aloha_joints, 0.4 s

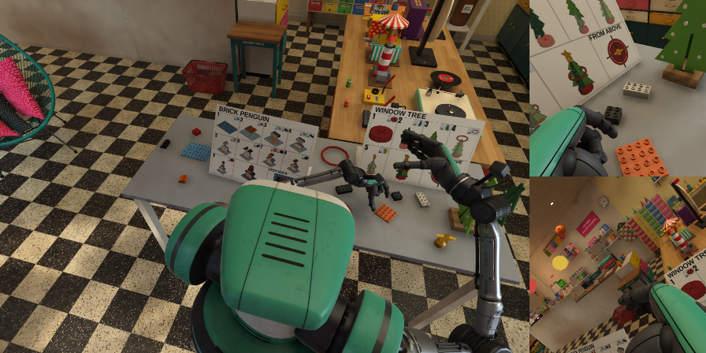R joints 58 52 -11 115 -77 52 -113, 495 -118 440, -10 99 -11, 99 11 9, 96, tips 15 -12 123, 21 106 124, 4 106 125, -13 107 122, -28 104 102. L joints 73 6 -58 66 55 -53 42, 640 -137 60, -14 -51 -85, -96 27 0, 51, tips 15 -2 124, 15 -92 125, 6 -43 74, -10 -40 66, -21 -39 60. Torso joints 190. Base. Camera -134 -98 929, 56 35 -75, 54 -84 1
[1.267, 0.113, -1.020, 1.147, 0.958, -0.922, 0.741, 0.53, 0.015, -0.002, 0.124, 0.015, -0.092, 0.125, 0.006, -0.043, 0.074, -0.010, -0.040, 0.066, -0.021, -0.039, 0.060, 1.020, 0.902, -0.189, 2.011, -1.348, 0.910, -1.971, 1.00, 0.015, -0.012, 0.123, 0.021, 0.106, 0.124, 0.004, 0.106, 0.125, -0.013, 0.107, 0.122, -0.028, 0.104, 0.102, 0.190, 0.000, 0.000, 0.000]

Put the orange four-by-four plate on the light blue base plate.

[1.268, 0.107, -1.021, 1.137, 0.960, -0.920, 0.737, 0.53, 0.015, -0.002, 0.124, 0.015, -0.092, 0.125, 0.006, -0.043, 0.074, -0.010, -0.040, 0.066, -0.021, -0.039, 0.060, 1.018, 0.901, -0.188, 2.006, -1.346, 0.910, -1.976, 1.00, 0.015, -0.012, 0.123, 0.021, 0.106, 0.124, 0.004, 0.106, 0.125, -0.013, 0.107, 0.122, -0.028, 0.104, 0.102, 0.190, 0.007, -0.005, 0.002]
